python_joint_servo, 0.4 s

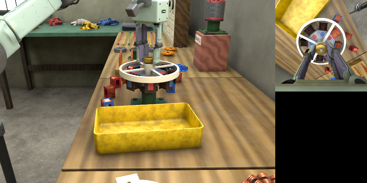R joints -73 115 74 103 62 98 87, 659 123 162, 0 0 -100, -85 53 0, 34. Torso joints 561. Base. Camera 708 -534 328, -12 92 -38, 99 12 -1
arm.servo_j([-1.281, 2.002, 1.297, 1.794, 1.084, 1.718, 1.514])
arm.gripper.move(0.034)
torso.move(0.561)
base.move(0.000, 0.000, 0.000)

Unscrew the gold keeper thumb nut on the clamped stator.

arm.servo_j([-1.282, 2.007, 1.298, 1.793, 1.081, 1.715, 0.624])
arm.gripper.move(0.025)
